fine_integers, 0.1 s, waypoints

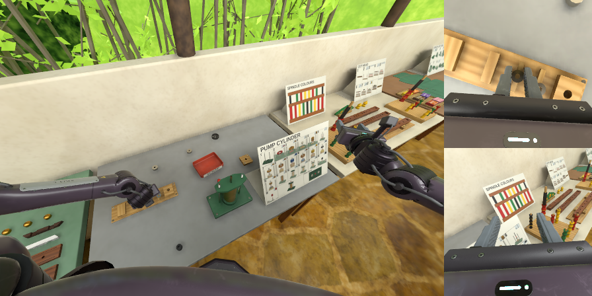R 618 -423 357, 96 -24 -18, -24 -97 0, 61. L 402 392 31, 35 36 -87, 73 -69 0, 19. Base. Camera 133 8 710, 67 7 -74, 10 -99 0
61784,-42341,35705,22772,-2771,19062,6108,40164,39219,3075,-26212,-11294,-7043,1922,0,0,0

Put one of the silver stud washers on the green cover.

61734,-42361,35703,22772,-2772,19061,6108,40534,38471,4954,-26221,-11239,-7055,1086,42,72,-9
